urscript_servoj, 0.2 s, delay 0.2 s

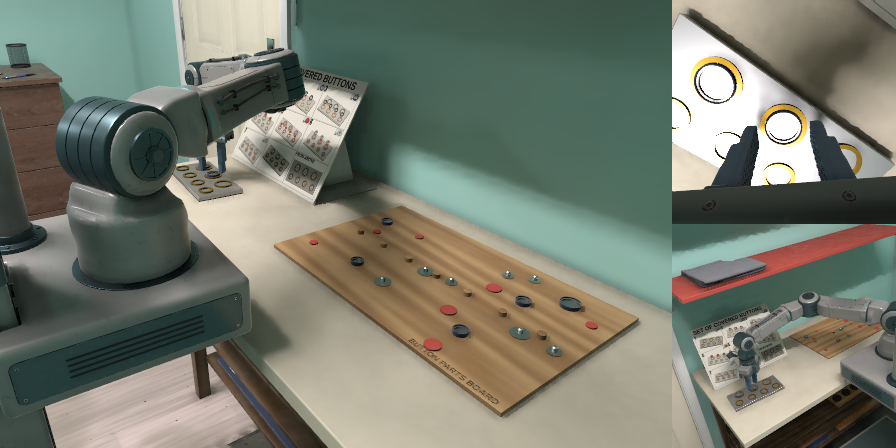R joints -25 85 79 73 -82 81 58, 388 545 38, 1 1 -100, 62 -79 0, 44. Torso joints 513. Base. Camera -82 -683 484, 52 74 -43, 83 -56 2
servoj([-0.4380, 1.4841, 1.3814, 1.2655, -1.4398, 1.4119, 1.0185])
rq_move(153)
set_torso([0.513])
set_base([0.000, 0.000, 0.0000])

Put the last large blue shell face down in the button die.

servoj([-0.2572, 1.4114, 1.3916, 1.4761, -1.4016, 1.4092, 1.1107])
set_torso([0.510])
set_base([0.000, 0.000, -0.0002])
